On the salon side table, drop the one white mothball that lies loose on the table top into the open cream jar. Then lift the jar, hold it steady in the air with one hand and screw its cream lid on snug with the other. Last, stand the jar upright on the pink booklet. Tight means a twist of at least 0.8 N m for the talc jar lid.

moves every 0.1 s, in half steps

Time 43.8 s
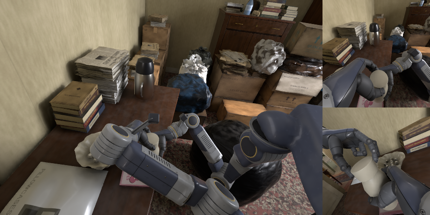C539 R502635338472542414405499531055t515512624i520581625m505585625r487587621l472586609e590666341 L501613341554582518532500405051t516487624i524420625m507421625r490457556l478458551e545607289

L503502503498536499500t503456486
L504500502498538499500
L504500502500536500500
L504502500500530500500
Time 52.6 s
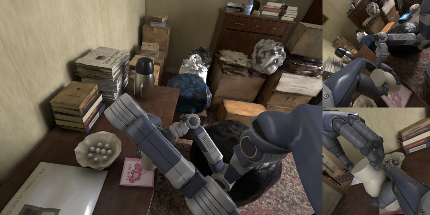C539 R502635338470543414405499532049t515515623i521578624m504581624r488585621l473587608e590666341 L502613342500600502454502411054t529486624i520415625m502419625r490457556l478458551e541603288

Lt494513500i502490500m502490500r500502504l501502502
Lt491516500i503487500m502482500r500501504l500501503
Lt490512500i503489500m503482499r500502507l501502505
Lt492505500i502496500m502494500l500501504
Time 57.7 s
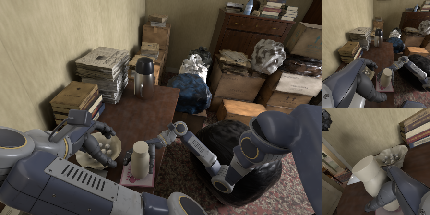C539 R493648337473540412404500529094t515492624i521602625m504601625r488602622l472601604e589667339 L476589314556581517530500405080t515501624i524406625m506406625r490460566l479461560e518587270

hold
R501498498
hold
R501498498
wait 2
R501496498
hold
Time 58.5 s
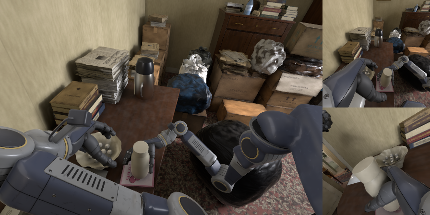C539 R492647337473540412404500529094t515492624i521602625m504601625r488602622l472601604e589667339 L476589314556581517530500405080t515501624i524406625m506406625r490460566l479461560e518587270

R504494506e504498511
R513490525e501496522
R518478548e497492536
R522462564
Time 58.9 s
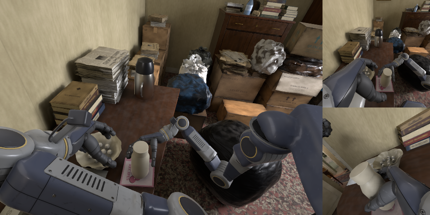C539 R495644345473540412404500529094t515492624i521602625m504601625r488602622l472601604e589666344 L476589314556581517530500405080t515501624i524406625m506406625r490460566l479461560e518587270

R524448574
R525438572
R522438563
R518448548
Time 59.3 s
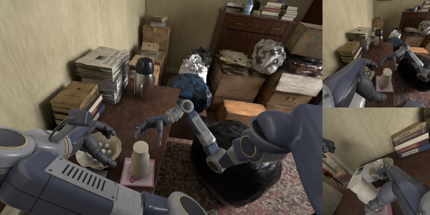C539 R499632359473540412404500529094t515492624i521602625m504601625r488602622l472601604e587661358 L476590314556581517530500405080t515501624i524406625m506406625r490460566l479461560e518587270

R512462532
R505482513
hold
R502498496
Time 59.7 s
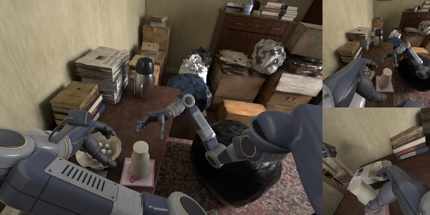C539 R501628363473540412404500529094t515492624i521602625m504601625r488602622l472601604e586658363 L476590314556581517530500405080t515501624i524406625m506406625r490460566l479461560e518587270

hold
hold
hold
hold
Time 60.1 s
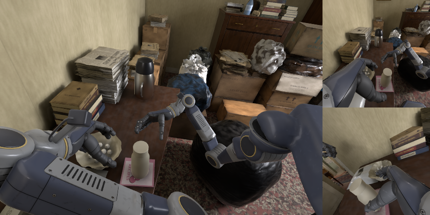C539 R501628363473540412404500529094t515492624i521602625m504601625r488602622l472601604e586658363 L476589314556581517530500405080t515501624i524406625m506406625r490460566l479461560e518587270

hold
hold
hold
hold
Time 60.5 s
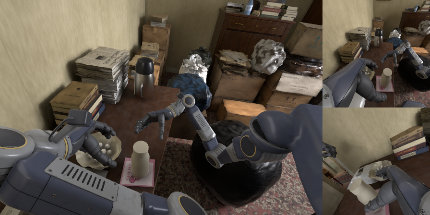C539 R501628363473540412404500529094t515492624i521602625m504601625r488602622l472601604e586658363 L476589314556581517530500405080t515501624i524406625m506406625r490460566l479461560e518587270

done
